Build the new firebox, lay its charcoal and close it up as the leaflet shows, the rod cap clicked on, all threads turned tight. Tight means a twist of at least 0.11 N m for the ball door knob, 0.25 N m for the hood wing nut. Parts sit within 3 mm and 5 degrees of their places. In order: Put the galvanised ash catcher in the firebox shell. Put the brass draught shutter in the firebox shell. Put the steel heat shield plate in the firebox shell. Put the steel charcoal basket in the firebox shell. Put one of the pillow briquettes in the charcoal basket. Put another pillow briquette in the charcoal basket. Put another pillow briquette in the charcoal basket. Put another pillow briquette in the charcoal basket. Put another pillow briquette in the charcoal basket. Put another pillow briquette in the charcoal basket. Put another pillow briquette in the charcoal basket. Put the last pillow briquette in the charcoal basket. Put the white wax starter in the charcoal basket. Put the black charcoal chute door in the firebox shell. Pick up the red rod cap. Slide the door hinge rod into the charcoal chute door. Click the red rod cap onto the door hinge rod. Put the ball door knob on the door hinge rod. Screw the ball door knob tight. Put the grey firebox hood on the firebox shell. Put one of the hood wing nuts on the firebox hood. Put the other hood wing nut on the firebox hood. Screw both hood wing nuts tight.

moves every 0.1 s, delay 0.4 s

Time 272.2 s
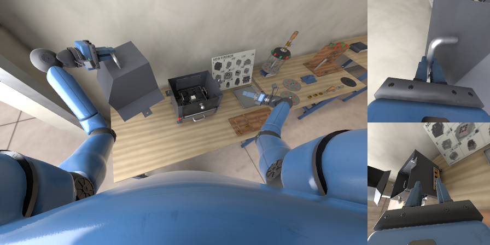C562 R606663394433535566569563536036e595629294 L424586388557532575474594479014e414626297

L545489503503481500500
L545489503503481499500
L544489502503481499500
L544489501503481500500
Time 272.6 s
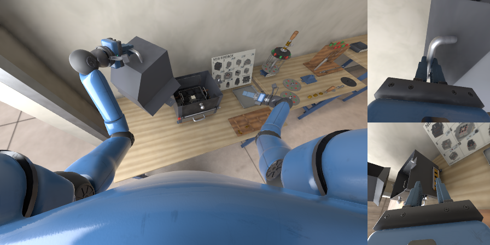C562 R606663394433535566569563536036e594629294 L443585393531532589482594472014e432632297

L544488501503481501500
L545488502503482500500
L545488502503482500500
L544489501502481500500
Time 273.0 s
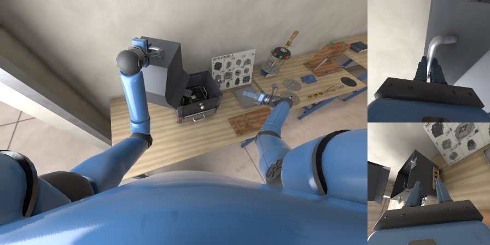C562 R606663394433535566569563536036e594629294 L463585396502532595491594468014e453633297

L544489500502481501500
L544490501503483501500
R500497496 L543490501503485501500
L538491501503490501500
